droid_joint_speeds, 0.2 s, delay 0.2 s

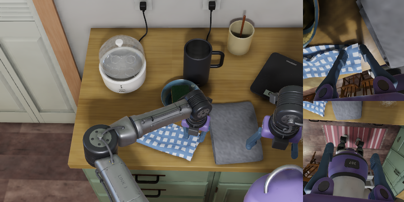R joints 117 5 -82 88 -63 100 -92, 374 46 302, 0 0 -100, 0 -100 0, 100. L joints 88 48 -98 97 88 -81 48, 506 262 24, 0 0 -100, -3 -100 0, 34. Torso joints 270. Camera -104 201 1228, 50 17 -85, 24 -97 -5

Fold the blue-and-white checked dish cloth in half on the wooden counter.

[0.00, 0.00, 0.00, 0.00, 0.00, 0.00, 0.00, 0.00, -0.01, 0.03, 0.00, -0.01, -0.01, 0.01, -0.04, 0.85, 0.000]
